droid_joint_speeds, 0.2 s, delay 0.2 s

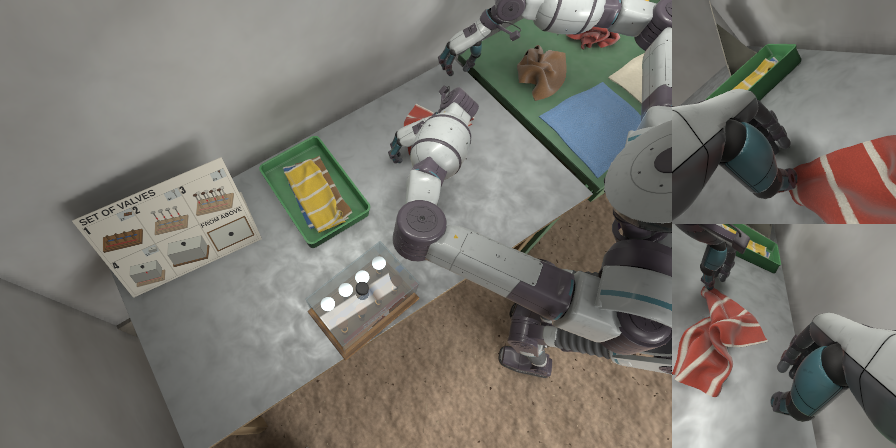R joints 117 87 -76 105 101 -59 -17, 673 -511 110, -1 0 -100, 85 53 -1, 32, tips 21 32 153, 30 84 155, 6 85 155. L joints 126 1 -98 92 57 -108 126, 726 -184 24, 6 5 -100, -78 -62 -8, 34, tips 21 -31 153, 30 -85 155, 6 -85 155. Torso joints 291. Base. Camera 520 630 1268, 23 -36 -91, -91 -42 -6

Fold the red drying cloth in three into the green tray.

[-0.01, 0.00, -0.01, 0.00, 0.00, 0.01, 0.00, 0.73, 0.000, 0.000, 0.000, 0.000, 0.000, 0.000, 0.000, 0.000, 0.000, 0.15, -0.04, -0.07, -0.04, 0.24, 0.08, 0.07, 0.72, 0.000, -0.001, 0.005, 0.000, 0.000, 0.000, 0.000, 0.000, 0.000, 0.006, 0.000, 0.000, 0.00]
